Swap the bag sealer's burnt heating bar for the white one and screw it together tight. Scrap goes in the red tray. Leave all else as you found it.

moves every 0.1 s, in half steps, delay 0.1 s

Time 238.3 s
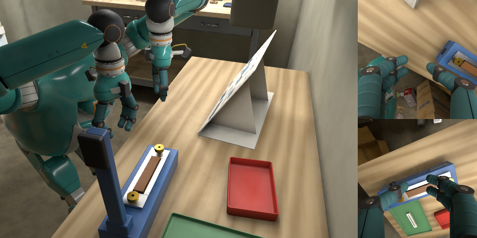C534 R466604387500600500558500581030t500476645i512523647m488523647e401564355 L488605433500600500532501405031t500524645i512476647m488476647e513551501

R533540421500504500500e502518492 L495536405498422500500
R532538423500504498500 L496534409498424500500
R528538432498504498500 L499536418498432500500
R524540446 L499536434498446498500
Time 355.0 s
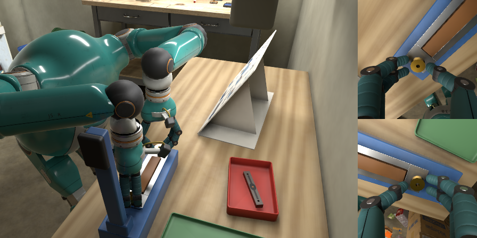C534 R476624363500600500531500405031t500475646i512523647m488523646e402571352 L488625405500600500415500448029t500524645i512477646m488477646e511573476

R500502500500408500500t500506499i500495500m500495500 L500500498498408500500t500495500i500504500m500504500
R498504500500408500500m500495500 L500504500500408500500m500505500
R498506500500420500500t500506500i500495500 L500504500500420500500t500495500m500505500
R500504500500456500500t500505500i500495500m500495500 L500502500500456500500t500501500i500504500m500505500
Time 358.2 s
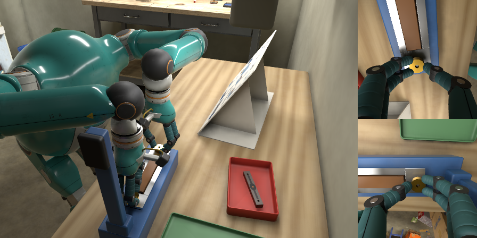C534 R476625363500600500478500402016t500482645i512515646m488515646e402571353 L487626405500600500415500552015t500518645i512485646m488487646e512578476

L502498500500548500500
L502500500500546500500
L500500500500530500500
Li500517493m500511495
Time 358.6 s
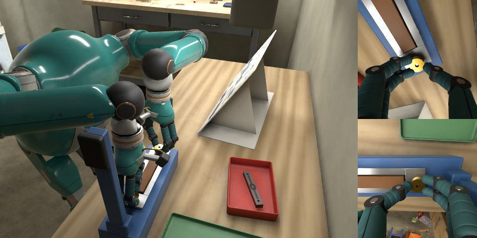C534 R476625363500600500478500402016t500482645i512515646m488516646e402571353 L488626406500600500433500575015t500518645i512483646m488489645e513579476

hold
hold
L498498498500500500500t500490496i500509497m500505498
L496496497500492500500t500501500i500501500m500501500
L496496497500460500500t500501500i500499500m500498500e496484501
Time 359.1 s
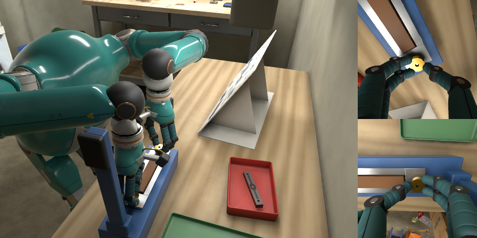C534 R476625363500600500478500402016t500482645i512515646m488515646e402571353 L488626406500600500432500574016t500519645i512483646m488488646e513579476

L496494497500426500500t500502500i500497500m500497500
L496496497498408500500t500502500i500496500m500497500
L498500498498404500500t500504500i500495500m500492500
L500500498500406500500m500491500
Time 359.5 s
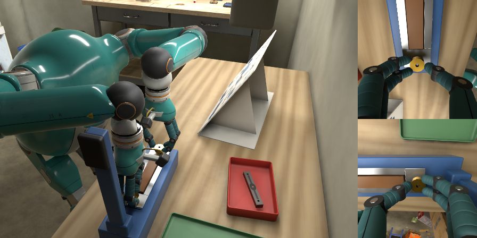C534 R476625363500600500478500402016t500482645i512515646m488515646e402570353 L487625405500600500402500519024t500522645i512479647m488483646e512576476

L500500498500404500500t500502500m500493500
L498500500500404500500
L500500500498406500500m500499501
L500500498498404500500
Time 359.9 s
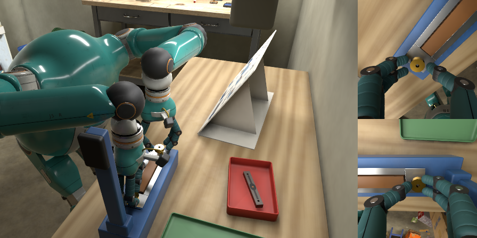C534 R476625363500600500478500402016t500482645i512515646m488515646e402570353 L487625405500600500414500449030t500524645i512477647m488477646e511574476

L500500498500404500500t500496500i500504500m500503500
L500502500500404500500t500495500i500505500m500505500e494482501
L500504500500412500500i500505500m500505500
L500504500500446500500t500495500i500505500m500505500
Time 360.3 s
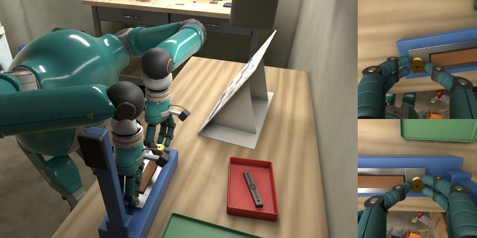C534 R476625363500600500478500402016t500482645i512515646m488515646e402570353 L487626405500600500460500408024t500521645i512480647m488479647e510571476

L502502500500490500500t500501500i500505500m500505500
L502500500500542500500t500501500i500505500m500505500
L502500500500582500500t500492497i500505498m500505498
L500502500500600500500t500482493i500509496m500509496
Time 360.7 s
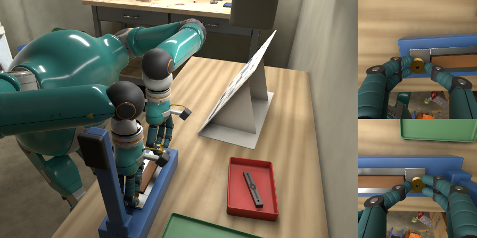C534 R476625363500600500478500402016t500482645i512515646m488515646e402570353 L488626405500600500454500411020t500521646i512485647m488484647e510571477

L500502500500598500500t500478491i500511495m500512495
L498500502502562500500t500482493i500508497m500511496
L499500504502524498500t500481492i500509497m500513495
Lt500479490i500511495m500514494
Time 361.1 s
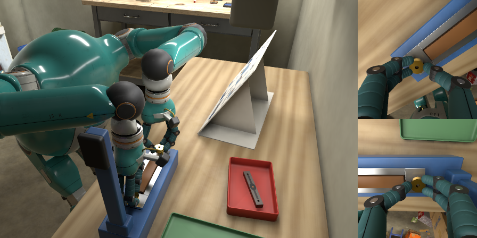C534 R476625363500600500478500402016t500482645i512515646m488515646e402570353 L487626405500600500413500450016t500518645i512486646m488485646e511574476

hold
L502500502500504500500
L502500502500534500500t500480491
L502500502500564500500
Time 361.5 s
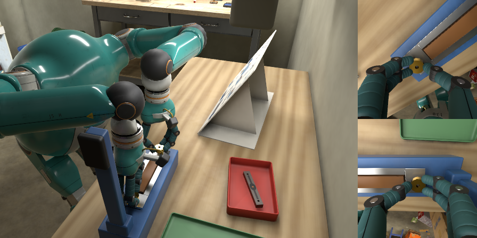C534 R476625363500600500478500402016t500482645i512515646m488515646e402570353 L487626405500600500408500460015t500518645i512485645m488486646e511575476

L502500502502578500500
L504500501502578500500i500514495m500511496
L504498499500550500500
L503498495i500517494m500506497
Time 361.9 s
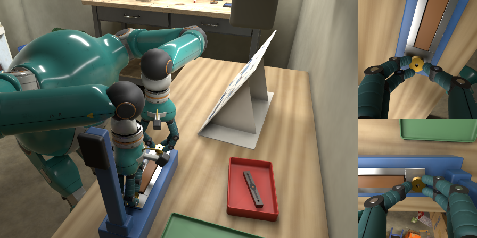C534 R476625363500600500478500402016t500482645i512515646m488516646e402570353 L487626406500600500400500509013t500517645i512483646m488491644e512577476

hold
hold
L501498494500528500500
L501498494500556500500e498498500
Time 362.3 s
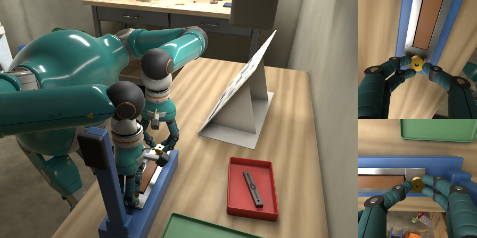C534 R476625363500600500478500402016t500482645i512515646m488515646e402570353 L487626406500600500401500513013t500517644i512482646m488490644e512577476

L499498494500564502500i500519493m500503498
L500498492500562502500
L498498491498540500500i500522492m500499500
hold
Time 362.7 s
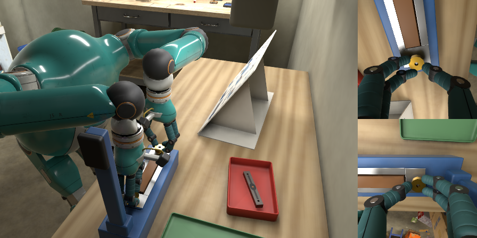C534 R476625363500600500478500402016t500482645i512515646m488516646e402570353 L488626406500600501416500554012t500516644i512481647m488493643e512577476

hold
Rt500516494i500489497m500489496 L496498491500504502500t500486494i500517494
Rt500505498i500496499m500496499 Lt500495498i500506498m500499500
Rt500499500i500501500m500501500 Lt500501500i500499500
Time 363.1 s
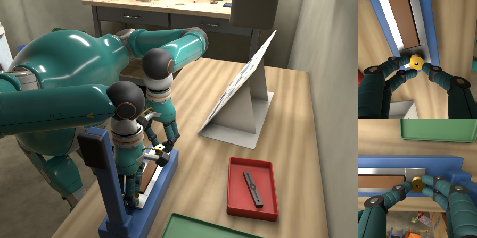C534 R476625363500600500478500402017t500482645i512516647m488516646e402570353 L488626406500600501417500556013t500517644i512480647m488493643e513578476

R498500498500504500500t500498500i500502500m500502500 Lt500502500i500498500m500497500
Rt500497500i500503500m500503500 L496498491498504500500t500503500i500497500m500496500
R498498498500504500500t500496500i500504500m500504500 L496496491t500504500i500496500m500494501
R498490498 L494488491498502502500t500505500m500484503
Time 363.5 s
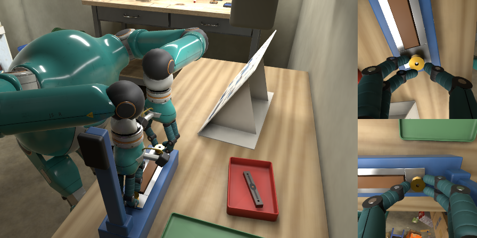C534 R476625363500600500477500403022t500479645i512518647m488519646e402570353 L488626406501600501418500558017t500520645i512477647m488494642e513578476

R498480500502502500500i500503500m500503500 L493474492498502502500t500504501i500499500m500480504
R496464507i500503500m500502500 L493462503i500501500m500481504
R494450517t500499500m500502500 L491450514m500493502
R486446538500498500500 L479446532500498500500m500500501
